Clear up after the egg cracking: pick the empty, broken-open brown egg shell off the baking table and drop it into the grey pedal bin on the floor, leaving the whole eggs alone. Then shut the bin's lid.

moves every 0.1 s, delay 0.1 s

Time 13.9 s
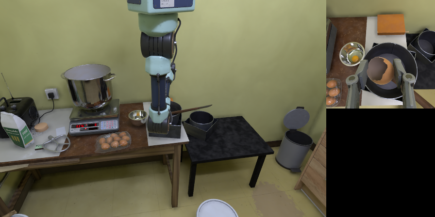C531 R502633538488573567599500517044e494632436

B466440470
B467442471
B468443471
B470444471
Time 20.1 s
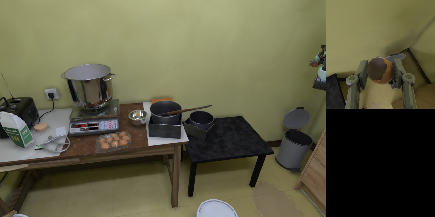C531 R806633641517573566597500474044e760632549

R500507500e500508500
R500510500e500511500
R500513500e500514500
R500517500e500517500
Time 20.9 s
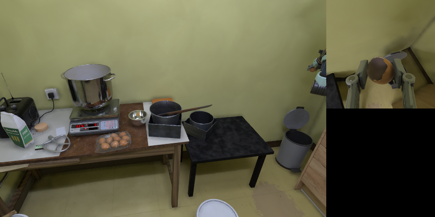C531 R806644641517573566597500474044e760643549

R500521500e499520499
R500520500e500520500
R500520500e500521500
R500520500e500521500
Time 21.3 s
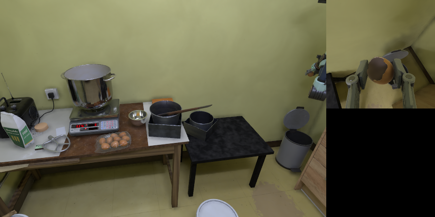C531 R806655641517573566597500474044e759654548

R500521500e500521500
R500521500e500521500
R500520500e500521501
R500520500e500521500
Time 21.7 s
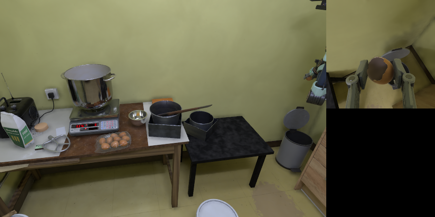C531 R806663641517573566597500474044e759661548

R500520500e500521500
R500522500e500521500
R500521500e500521500
R500520500e500521500
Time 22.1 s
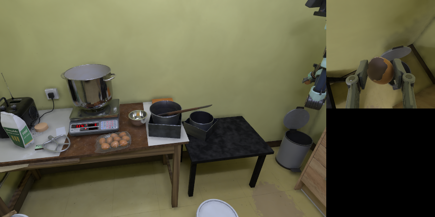C531 R806672641517573566597500474044e759670548

R500521500e500520500
R500521500e500521500
R500520500e500521500
R500519500e501521501
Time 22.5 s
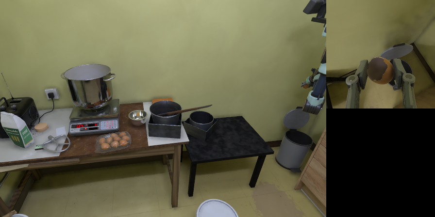C531 R806681641517573566597500474044e759679548

R500521500e500521500
R500521500e500521500
R500523500e500521499
R500521500e500521500
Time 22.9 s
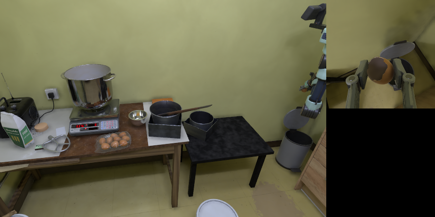C531 R806690641517573566597500474044e759688548

R500520500e500521501
R500520500e500521501
R500521500e500521500
R500522500e500521500
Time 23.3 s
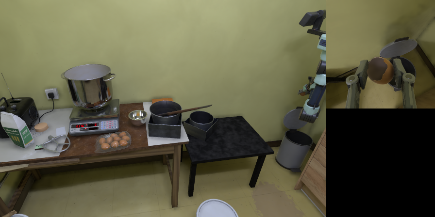C531 R806699641517573566597500474044e759697549

R500521500e500521500
R500521500e500521500
R500520500e500521500
R500520500e500520500
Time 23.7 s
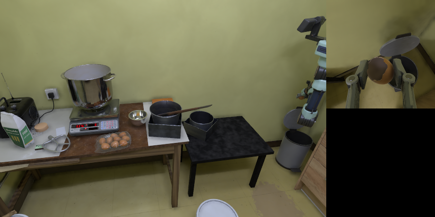C531 R806709641517573566597500474044e759706548

R500519500e500520501
R500519500e500520501
R500520500e500520500
R500521500e500521500
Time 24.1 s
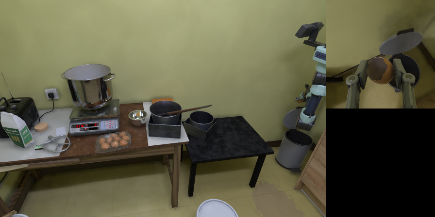C531 R806718641517573566597500474044e759717549

R500521500e500521500
R500521500e500521501
R500518500e501521501
R500514500e502520503
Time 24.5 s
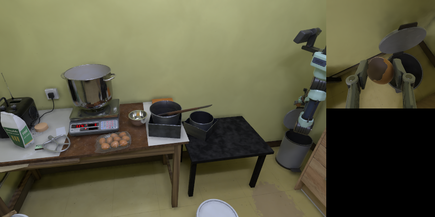C531 R806726641517573566597500474044e759724549

R500512500e502516503
R500508500e501510501
R500506500e500505500
hold
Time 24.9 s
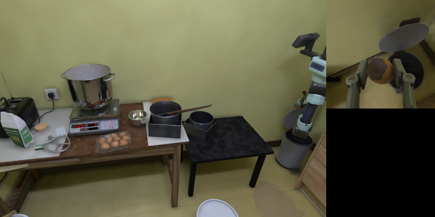C531 R806731641517573566597500474044e760731550

hold
hold
R504509500500501500500
R508519500499502500500
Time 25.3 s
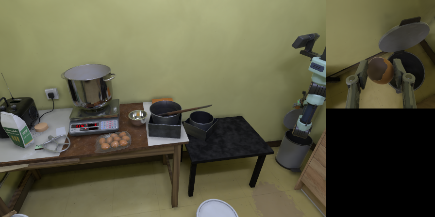C531 R806732641517573566597500474044e760732549

R513532499498503501500
R518543498498504501500
R520549498498505500500
R520550498498505500500
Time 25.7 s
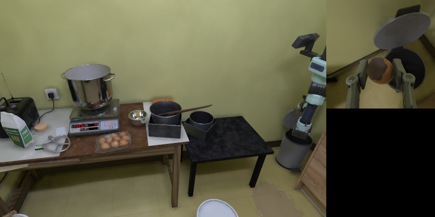C531 R811745641519575564596501471044e758731547

R521550498498505500500
R522551498498505500500
R521551498498505500500
R521551498497506501500
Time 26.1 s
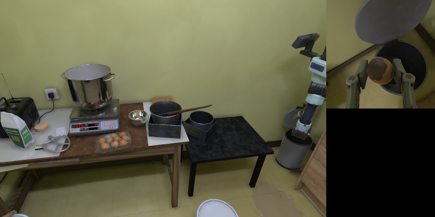C531 R820767640522577560593501464044e758731548

R521551498497506501500
R521549498498505500500
R520550498498505500500
R519551498497505500500
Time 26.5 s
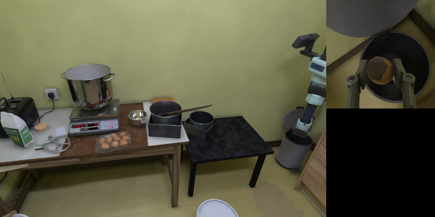C531 R829789640525579556590501457044e762732553

R518549498497505500500
R517550498497505501500
R513546498498504501500
R509540499498503500500
